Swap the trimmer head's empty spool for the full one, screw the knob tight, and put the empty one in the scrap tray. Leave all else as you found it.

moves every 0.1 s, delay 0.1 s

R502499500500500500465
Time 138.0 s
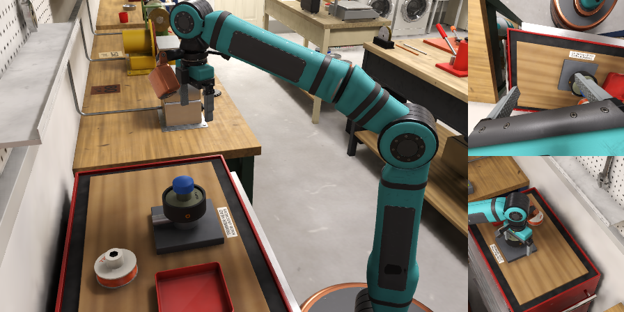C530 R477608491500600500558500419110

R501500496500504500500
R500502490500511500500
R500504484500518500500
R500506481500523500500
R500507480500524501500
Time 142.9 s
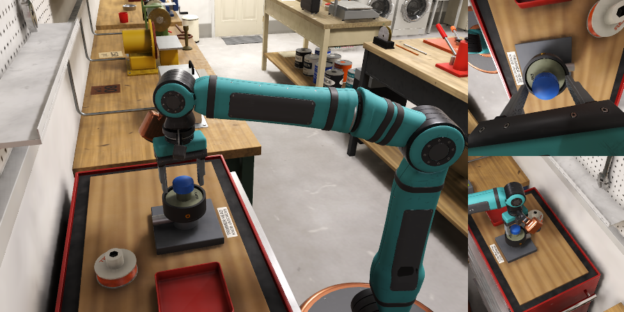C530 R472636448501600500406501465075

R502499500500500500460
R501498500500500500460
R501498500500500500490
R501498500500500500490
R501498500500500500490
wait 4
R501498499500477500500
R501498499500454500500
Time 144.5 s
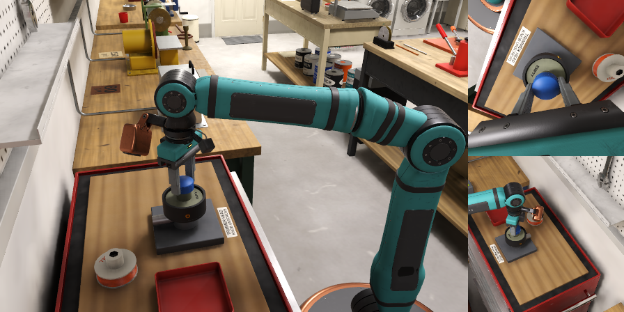C530 R472636448500600500461500408047

R501497500500428500500
R501497500500428500500
R501497500500428500500
R501497499500428500500
R501496499500429500500
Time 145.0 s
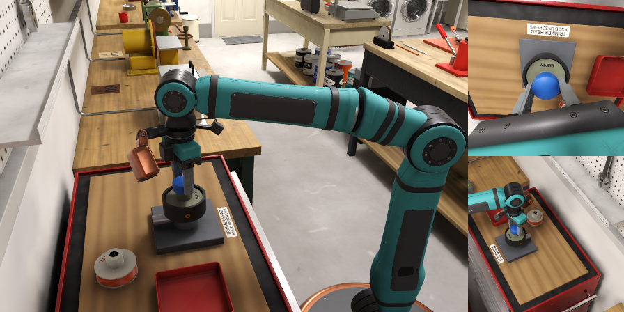C530 R472636448500600500561500420047

R501496499500429500500
R501496500500428500500
R501496500500428500500
R501496500500428500500
R501496500500429500500
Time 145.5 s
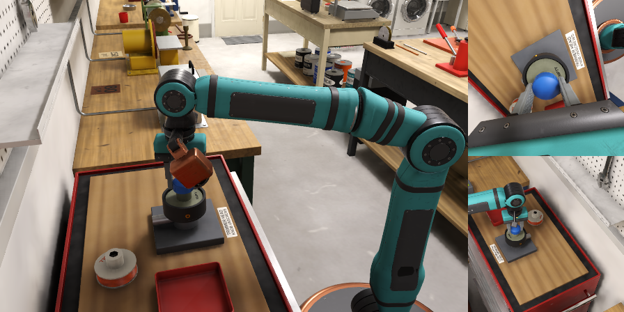C530 R472636448500600500599500512047

R501496499500428500500
R501495499500428500500
R501495499500432500500
R501495499500452500500
R501495500500474500500
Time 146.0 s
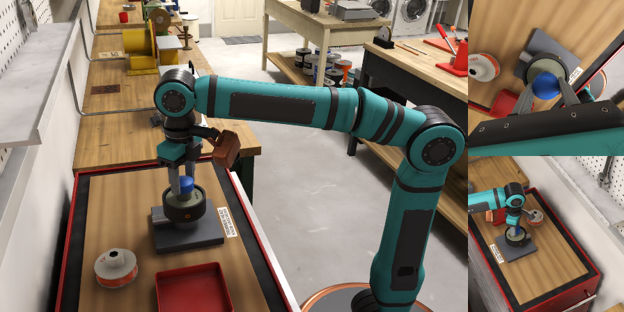C530 R472636448500600500549500587047

hold
hold
hold
R501495499500523500510
R501496499500547500500
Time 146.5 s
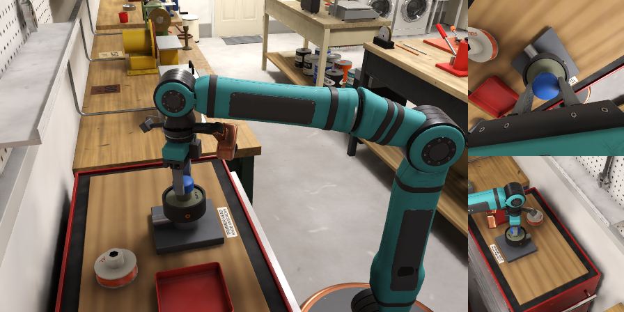C530 R472636448500600500518500598047

R501496499500566500500
R501499500500571500500
R502499500500571500500
R502499500500571501500
R502499500500571501500
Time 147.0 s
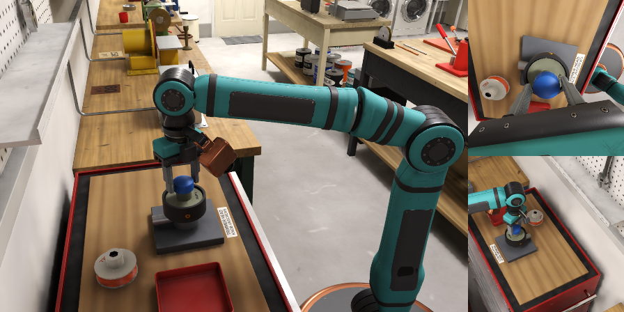C530 R472636448500600500585500553057

R502499500500571501500
R502499500500571500500
R501499500500571500500
R501499500500571500500
R501499500500571501500
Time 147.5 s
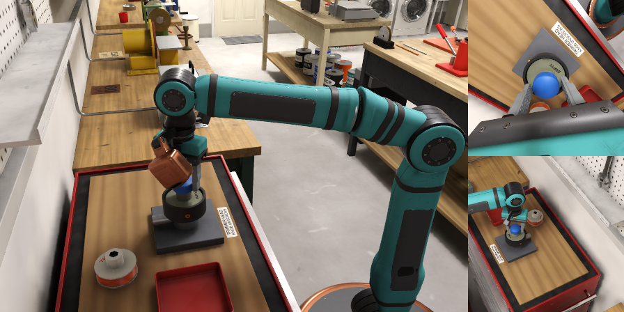C530 R472636448500600500589500454057

R502499499500571501500
R502499499500571501500
R502499499500571500500
R502499500500572500500
R502499500500572500500
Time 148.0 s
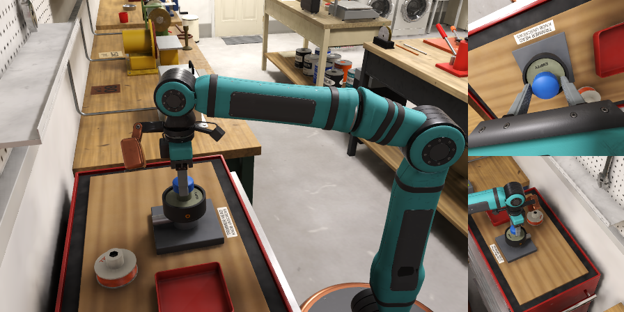C530 R472636448500600500505500400057

R502499500501571500500
R501499500501571500500
R501499500501571500500
R501499499500571500500
R502499499500571500500
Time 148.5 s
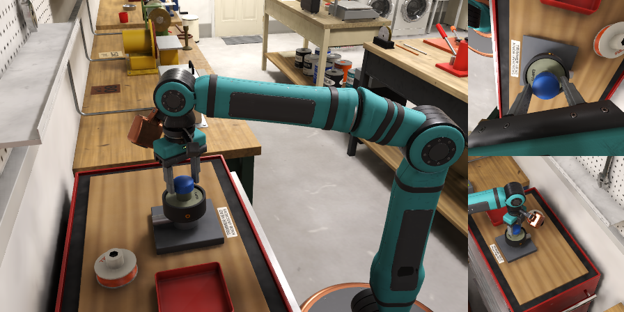C530 R472636448501600500422500438057

R502499499500571500500
R501499500501571500500
R501499500501571500500
R501499500500571500500
R502499500500571500500
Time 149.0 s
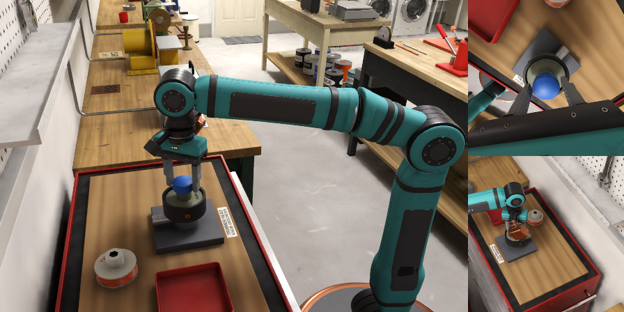C530 R472636448500600500411500545057

R502499500500568500500
R502499500500548500500
R501499499500522500460
R501498500500485500460
R502498499500456500460
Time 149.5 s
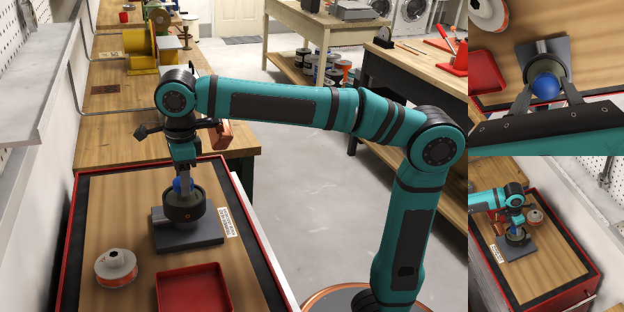C530 R472636448500600500473500596048

R502498499500437500490
R502498499500430500490
R502498500500428500490
R501498500500428500500
R501498500500428500500
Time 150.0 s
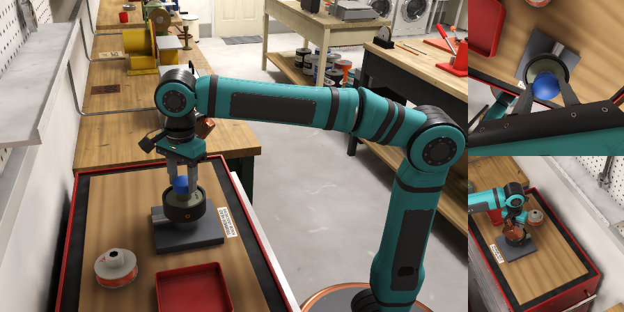C530 R472636448500600500412500548047

R501497500500429500500
R501497500500429500500
R501497499500429500500
R501497499500428500500
R501497499500428500500
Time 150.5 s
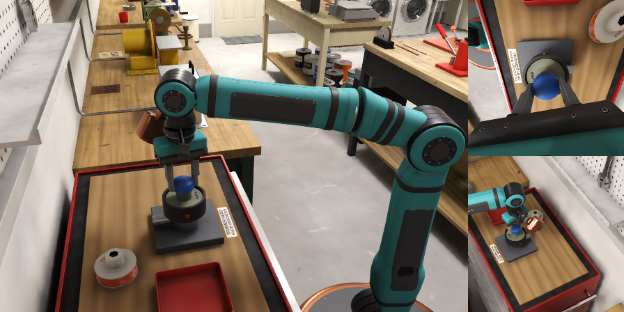C530 R472636448500600500415500448047

R501497500500428500500
R501497500500429500500
R501497500500429500500
R501496500500429500500
R501496499500429500500
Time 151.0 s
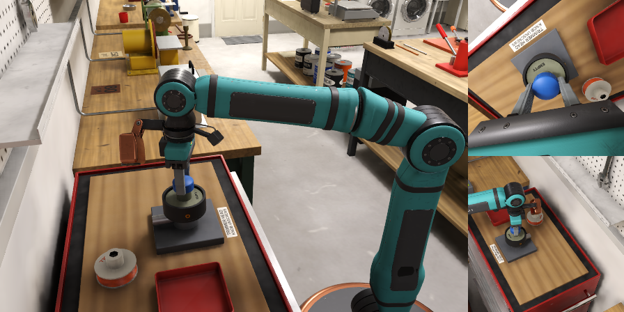C530 R472636448500600500503500400047

R501496499500429501500
R501496499500429501500
R501496499500428501500
R501496499500428501500
R501496499500429501500
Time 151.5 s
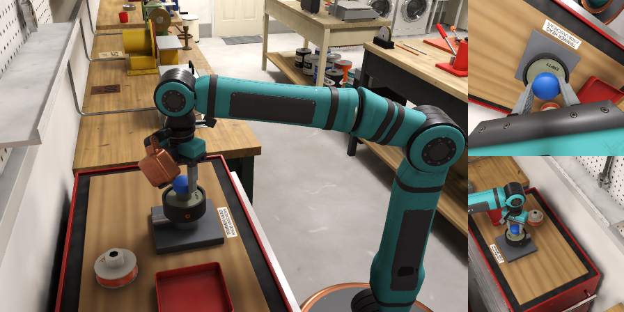C530 R472636448500600500588500452047

R501496499500429501500
R501496499500429500500
R501496499500428500500
R501495499500429500500
R501495499499429500500
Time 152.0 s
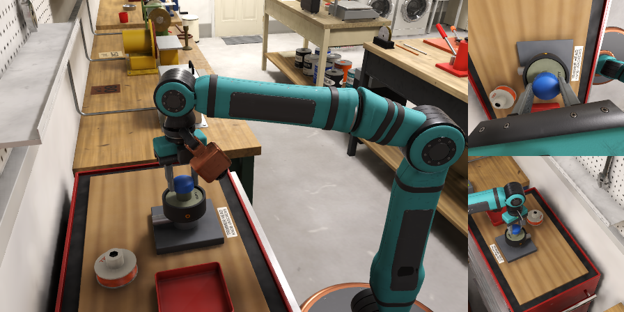C530 R472636448500600500586500552047

R501495499499433500500
R501495499500452500500
R501495499500474500500
hold
hold
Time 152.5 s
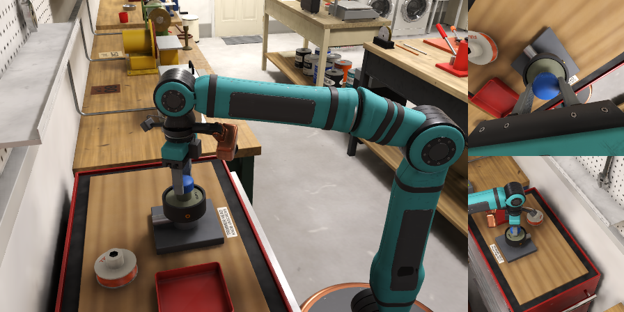C530 R472636448501600500520500598047

hold
R501495499500523501510
R501496499500547501500
R502496500500566501500
R502499500499571500500
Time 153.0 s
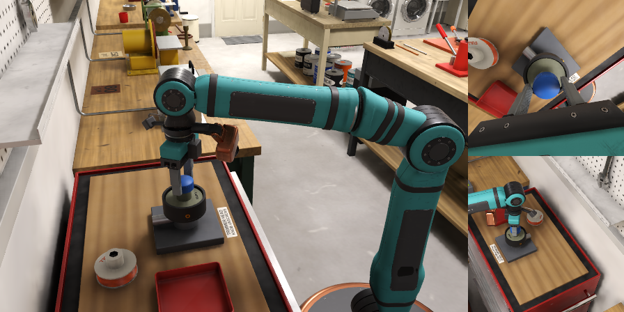C530 R472635448500600500538500593057

R502499501499571500500
R501499500499571500500
R501499500500571500500
R501499499500571500500
R502499500500571500500
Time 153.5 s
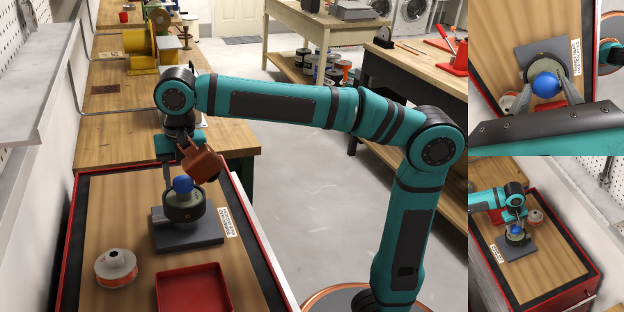C530 R472635448500600500599500514057

R502499500500571501500
R502499500500572501500
R502499499500572501500
R501499499500571500500
R501499500500571500500
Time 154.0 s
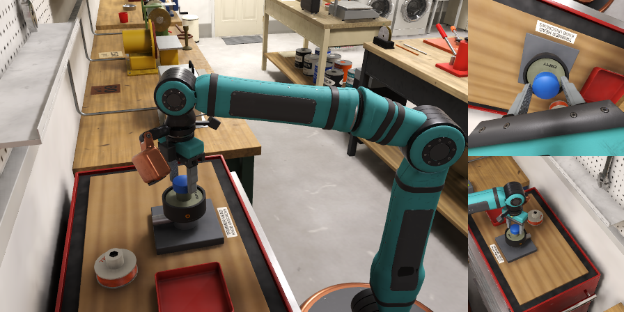C530 R472635448500600500562500421057

R501499500500571500500
R502499500500571500500
R502499500501571500500
R502499500501571500500
R501499500501571500500
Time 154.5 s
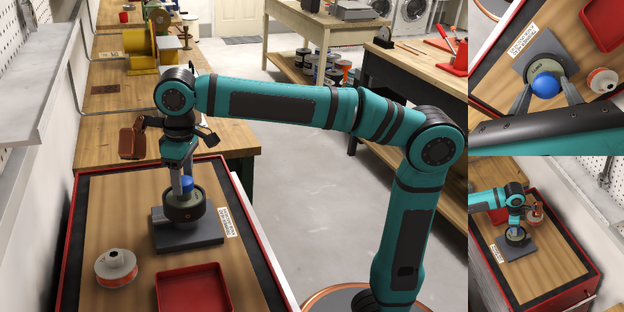C530 R472636448500600500473500404057

R502499499500571501500
R502499499500571500500
R502499499500571500500
R501499500500571500500
R501499500501572500500
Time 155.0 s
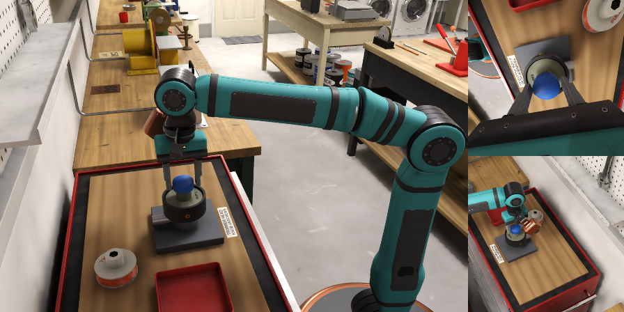C530 R472636448500600500401500484057

R502499500501572500500
R502499499500571500500
R501499500500571500500
R501499500500567500500
R501499500500548499500
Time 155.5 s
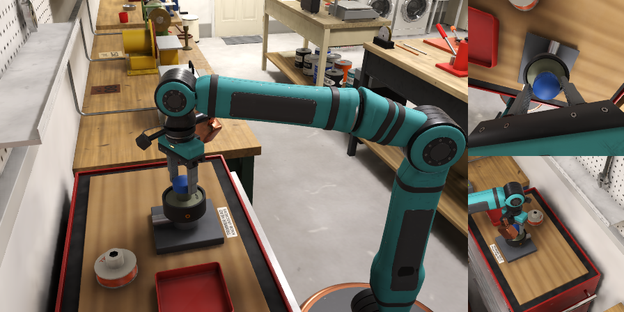C530 R472636448500600500437500578057

R502499499500522500460
R502498500499485500460
R502498500499456500460
R502498500500436500490
R502498500500430500490
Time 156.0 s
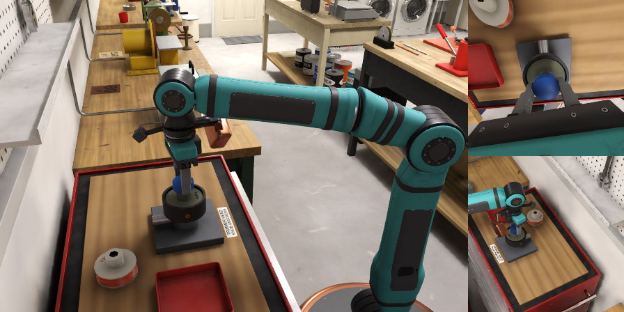C530 R472636448500600500456500590047

R502498500500428500490
R502498500500429500500
R502498500500429500500
R502498500500429500500
R501497500500428500500
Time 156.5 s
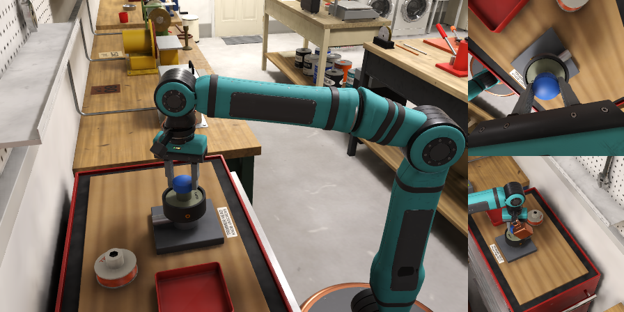C530 R472636448500600500400500508047

R501497500500428500500
R501497500500429500500
R501497500500429500500
R501497500500429500500
R501497500500428500500
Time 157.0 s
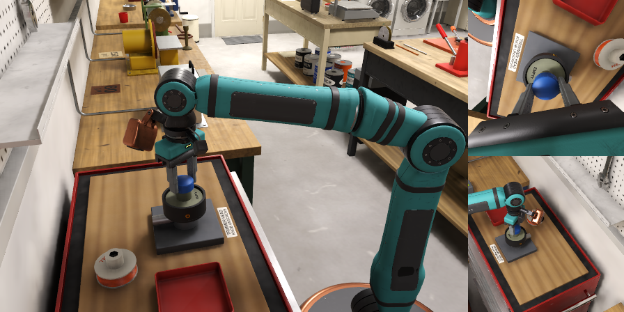C530 R472636448500600500443500418047

R501497500500429500500
R501497500500429500500
R501496500500429500500
R501496499500428500500
R501496499500428500500
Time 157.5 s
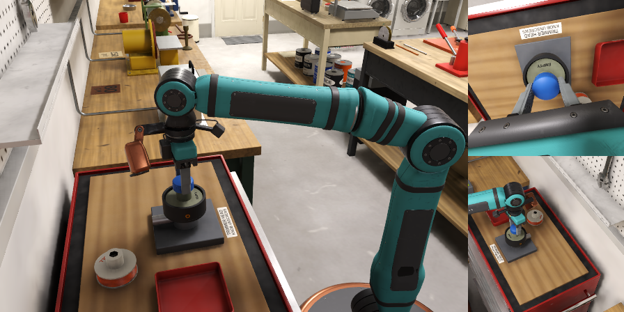C530 R472636448500600500543500409047

R501496499500429500500
R501496499500429500500
R501496499500429500500
R501496499500428501500
R501496499500429501500
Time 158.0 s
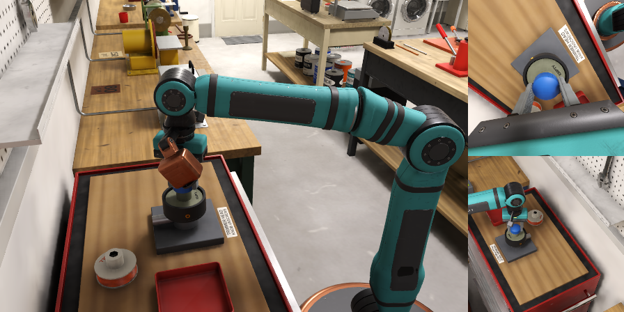C530 R472636448500600500600500491047

R501496499500429500500
R502495499500429500500
R502495499500428500500
R502495499500432501500
R502495499500452500500
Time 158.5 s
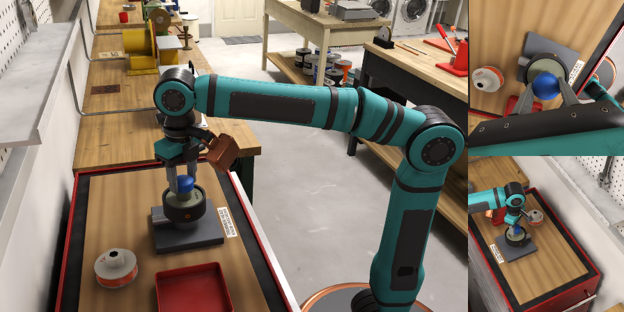C530 R472636448500600500558500582047

R502495499500474500500
hold
hold
hold
hold
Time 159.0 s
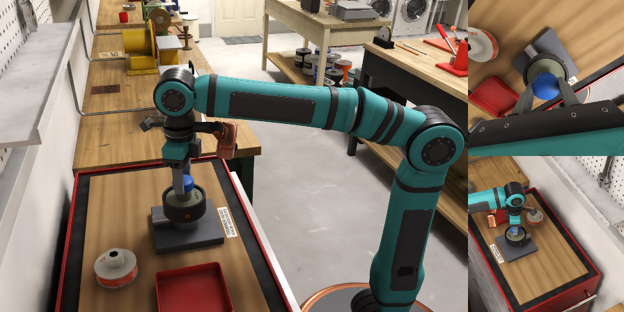C530 R472636448500600500518500598047

R502495499500524500511
R502496499500547501500
R501497500500566501500
R501500500499571500500
R501499500499571500500
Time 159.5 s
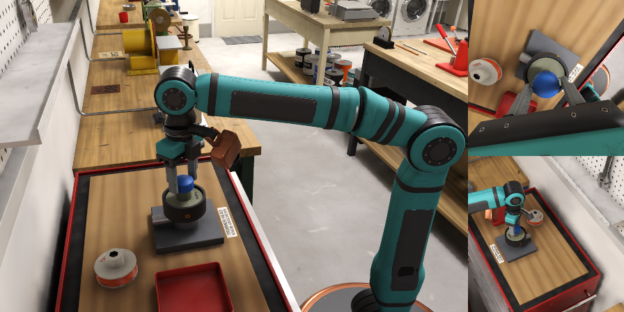C530 R472635448500600500564500577058

R501499500499571500500
R501499500500571500500
R501499500500571500500
R502499500500571500500
R502499500500571501500
